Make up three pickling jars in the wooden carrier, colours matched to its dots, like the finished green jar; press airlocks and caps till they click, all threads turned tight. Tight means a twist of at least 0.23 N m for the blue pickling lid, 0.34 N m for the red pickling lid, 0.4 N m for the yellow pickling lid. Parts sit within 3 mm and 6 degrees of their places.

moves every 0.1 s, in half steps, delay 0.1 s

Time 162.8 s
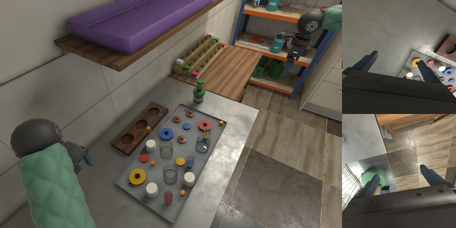C547 R639627442500600500554500584110e751534392 L431636307500600499538500593110e497626209

hold
R491498490499500502500 L492498503500500500495e495480517
R477500482498500506496 L478496513500500500482e491466522
R454504471494500510500 L455496525e488450545
R431508457491500516493 L438498537502500501488e490438567
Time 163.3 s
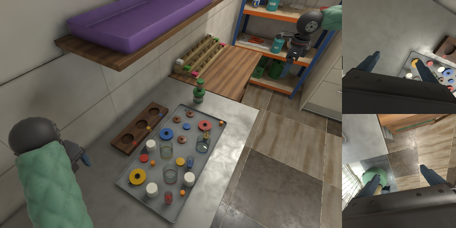C547 R637627440498600499554502584110e750536393 L429636309500600499538501593092e496623210

R416512447489500517500 L428496545
R409512442489500517496 L431496543501500503495
R407514437490500515500 L447494530
R407514437490500513496 L469494518
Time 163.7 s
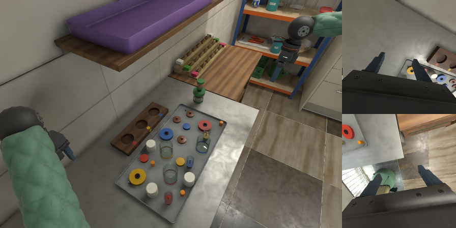C547 R620630430487599491553515584099e746550397 L414637318500600500537500593075e494609223

R408514435491500512500 L488496504
R409514436494502510497 L497496497502500501500
R411516438494502509500 L500496496
R412518439496502505496
